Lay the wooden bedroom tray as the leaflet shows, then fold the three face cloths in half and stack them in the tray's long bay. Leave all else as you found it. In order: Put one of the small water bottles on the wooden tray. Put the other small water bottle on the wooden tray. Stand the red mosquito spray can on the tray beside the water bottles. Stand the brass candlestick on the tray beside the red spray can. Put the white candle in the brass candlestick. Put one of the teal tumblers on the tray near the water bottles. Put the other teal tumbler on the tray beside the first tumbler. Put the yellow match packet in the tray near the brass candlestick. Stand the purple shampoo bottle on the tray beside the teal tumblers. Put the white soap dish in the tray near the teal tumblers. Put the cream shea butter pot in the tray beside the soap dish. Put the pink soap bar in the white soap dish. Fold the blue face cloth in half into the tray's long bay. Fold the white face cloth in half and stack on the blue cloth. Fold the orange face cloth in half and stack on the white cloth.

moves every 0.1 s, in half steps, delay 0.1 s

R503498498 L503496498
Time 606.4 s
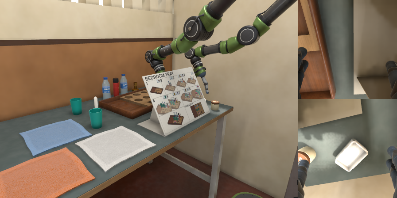C518 R583586560500600500438500578126t500425646i512574647m488574647e638501525 L519586522500600500562500422126t500575645i512426647m488426647e558494474

E510496
L503496498 E534484
E567469
E600453
E623443
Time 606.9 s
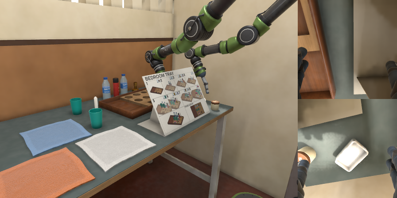C518 R583586560500600500438500578126t500425646i512574647m488574647e638501525 L519586522501600500562499422126t500575645i512426647m488426647e558494474

E631439
E622443
E597455
E561472
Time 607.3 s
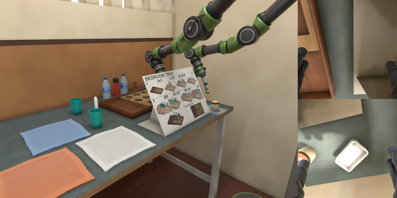C518 R583586560500600500438500578126t500425646i512574647m488574647e638501525 L519586522501600500562499422126t500575645i512426647m488426647e558494474

hold
hold
hold
hold
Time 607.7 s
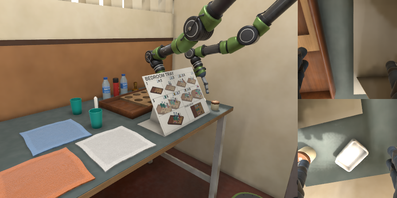C518 R583586560500600500438500579126t500425646i512574647m488574647e638501525 L519586522501600500562499422126t500575645i512426647m488426647e558494474

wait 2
E498501
E483507
E455520
E420535
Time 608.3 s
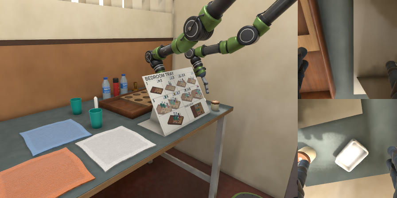C518 R583586560500600500438500579126t500425646i512574647m488574647e638501525 L519586522501600500562499422126t500575645i512426647m488426647e558494474

E388550
E366560
E359563
E366560
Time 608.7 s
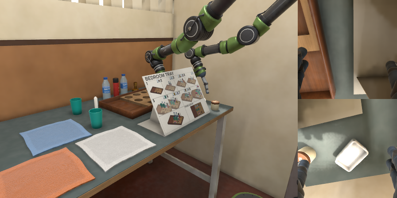C518 R583586560500600500438500578126t500425646i512574647m488574647e638501525 L519586522501600500562499422126t500575645i512426647m488426647e558494474

E388550
E422535
hold
hold
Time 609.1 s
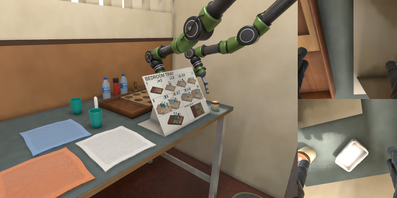C518 R583586560500600500438500579126t500425646i512574647m488574647e638501525 L519586522501600500562499422126t500575645i512426647m488426647e558494474

hold
hold
hold
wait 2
R503492520504500504500t500508500i500492500m500492500 L492490511506500506500t500491500i500509500m500509500
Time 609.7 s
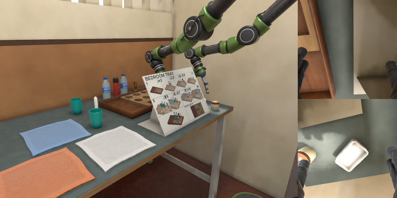C518 R583586560500600500438500578126t500425646i512574647m488574647e638501525 L519586522501600500562499422126t500575645i512426647m488426647e558494474

R503486545509500506500t500512500i500488500m500488500 L479482530514500511500t500488500i500512500m500512500
R505476578514500511500t500511500i500489500m500489500 L463468553523500519500t500488500i500511500m500511500
R504468602520500517500t500510499i500490499m500490499 L450454569531500525500t500489499i500511499m500511499
R503458615523498522500t500511500i500489500m500489500 L443438576534500528500t500489500i500511500m500511500
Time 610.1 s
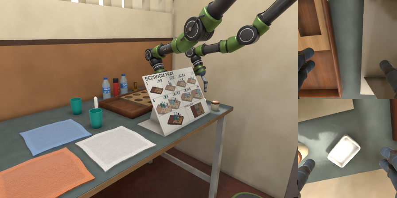C518 R583583570495600506438493578106t500438646i512561647m488561647e639501528 L514583529493599509562512422105t500562646i512439647m488439647e558495473

R503450620527496527500t500511500i500489500m500489500 L442424577537500528500t500489500i500511500m500511500
R502440619530494529500t500512500i500488500m500488500 L443410570537502528500t500488500i500512500m500512500
R504430613533492532500t500511500i500489500m500489500 L444400560536506526500t500499500i500501500m500501500
R504422605533488532500t500505500i500496500m500496500 L448390547537512525500t500493500i500506500m500506500
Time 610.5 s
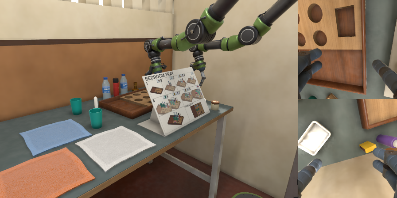C518 R582574591478595521439470573076t500453646i512546647m488546647e644502531 L504569542478593530557537426082t500550646i512451647m488451647e560498471

R504414596534486531500i500498500m500498500 L452384535536518524500t500497500i500503500m500503500
R500410583534480528500t500504500i500497500m500497500 L461380526534524522500i500505500m500505500
R495410568534474525500t500513498i500490499m500490499 L471384519530530521500i500501500m500501500
R488416552531468519500t500503500i500498500m500498500 L483398517524536518500t500489499i500508500m500508500
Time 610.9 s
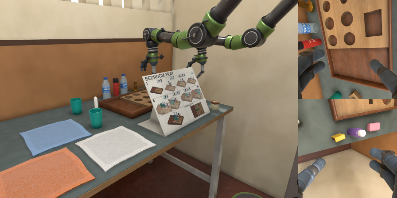C518 R582562603464587533438451562068t500457646i512542647m488542647e649505530 L498553547473584547544554428075t500547646i512455647m488455647e561502467

R482422538530464512500t500499500 L496414516520540517500t500497500i500502500m500502500
R479426527528460508500 L506428517514544517500t500493500i500506500m500506500
R479430521527458507500t500497500 L513438515510546515500t500503500i500499500m500499500
R480432517525456502500 L516444513507546515500t500503500
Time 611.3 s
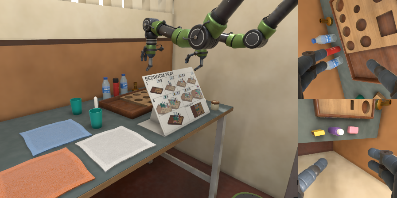C518 R578549609450579537430438537069t500457645i512543647m488543647e650506530 L498540550479577561520564426065t500541645i512459647m488459647e562503465

R485436513524456501500 L517450508504546515500
R487440510524456498500 L517454505503546517500
R490444507523456497500 L517458503502546518500
R494448503523456494500 L518462498500546517500
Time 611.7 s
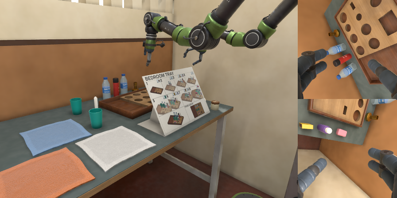C518 R576541610443575534425436515070t500456645i512543647m488543647e650506530 L500533551487574566499566425069t500544645i512458647m488458647e562504464

R497450503521456493500 L517464494499546518500
R500454500521456490500 L517468491496546518500
R503458497520456488500 L515472490493546518500
R507462496520456486500 L514476489492544520500
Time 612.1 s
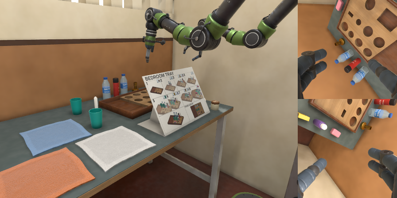C518 R575534611439574528421439490070t500456645i512543647m488543647e650506530 L503529550496574567475564427069t500544645i512458647m488458647e563504464

R510466493518458484500 L514478486490544519500
R513470493517458483500 L514482483489544520500
R514472491517458480500 L512484481486544520500
R517476491515458479500 L511488480485542519500
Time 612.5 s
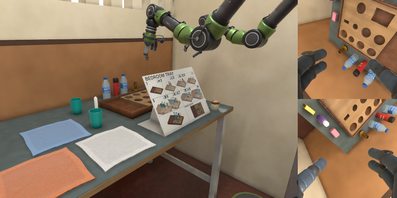C518 R577529610440577521421448467070t500456645i512543647m488543647e650506530 L505526548504578562452556433069t500544645i512458647m488458647e563505464

R520478491515458479500 L510488479483542520500
R523482491514458477500 L510490476482542519500
R525484491512458476500 L508492474482542519500
R527486490511460474500 L507494473480540517500
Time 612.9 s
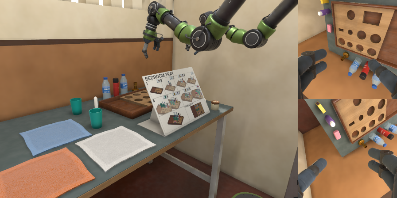C518 R580527609446583514426461446070t500456645i512543647m488543647e650506530 L506525545509584554432544441069t500544645i512458647m488458647e564505464

R528486491511460472500 L504496473479540519500
R531488491510460470500 L502496472476540519500
R534490491508460469500 L501496470476540519500
R537492491507462470500 L500496469476540519500
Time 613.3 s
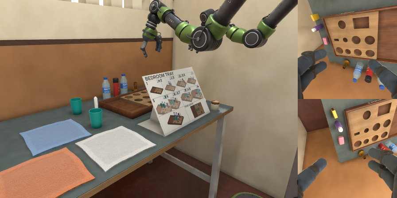C518 R585525607458591508436477427070t500456645i512543647m488543647e650505530 L506524540510591540416529455069t500544645i512458647m488458647e564505465

R538492492505462469500 L498496467475538517500
R538492492505464469500 L497496469473538516500
R540492494505464466500 L495496468472536517500
R540492494504464465500 L494496469472536517500
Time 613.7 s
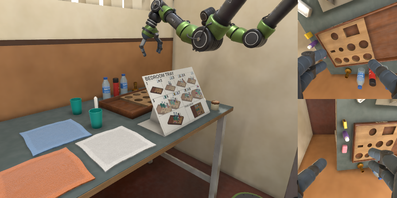C518 R591524606473596504448489415070t500456645i512543647m488543647e649505531 L505524535509597525406516470069t500544645i512458647m488458647e565505465

R542492494501464465500 L493496468472536517500
R544492495501464465500 L493494468471536516500
R544492495500466466500 L491492469471534516500
R538492498501470470500 L493492473473528513500
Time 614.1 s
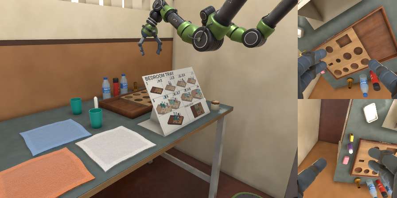C518 R598524606491600501464497407070t500456645i512543647m488543647e649505531 L504524530503600508401504486069t500544645i512458647m488458647e566505465

R530492498501478476500 L493492479479522510500
R520494497500486486500 L496494485486514506500
R511496497 L497496492493508504500
hold
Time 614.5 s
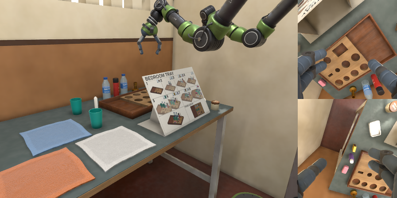C518 R601523605499600500471500404070t500456645i512543647m488543647e649505531 L503523528500600500400500494069t500544645i512458647m488458647e567505466

hold
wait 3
R503498497 L503498497
L504498496
hold
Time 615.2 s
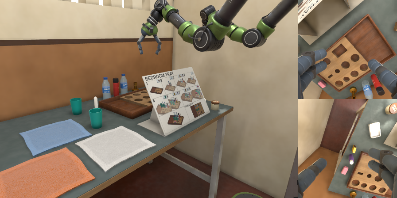C518 R601523605499600500471500404070t500456645i512543647m488543647e649505531 L503523528500600500400500494069t500544645i512458647m488458647e567505466

R503498497
hold
hold
B502503501
B510510505
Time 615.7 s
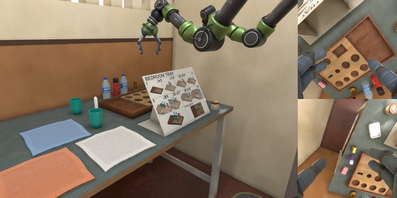C518 R601523605499600500471500404070t500456645i512543647m488543647e648505531 L503523528500600500400500494069t500544645i512458647m488458647e567505465

B520522510
R491500497500500497500 B529532515
B536541518
B540545520
